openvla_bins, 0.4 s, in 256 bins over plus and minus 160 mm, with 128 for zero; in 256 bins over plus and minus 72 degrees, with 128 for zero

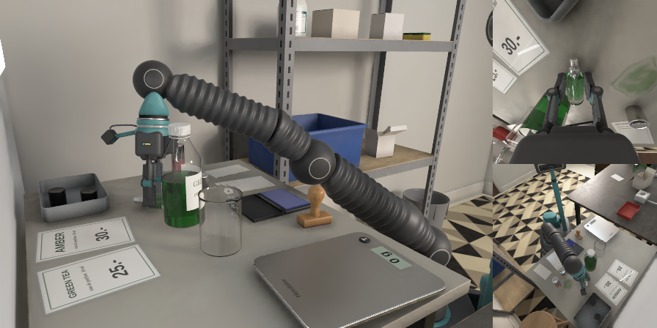R -190 68 746, -3 99 10, 8 -9 99, 30. Camera 317, 1 -95 -30

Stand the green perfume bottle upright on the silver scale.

131 117 128 129 127 133 1
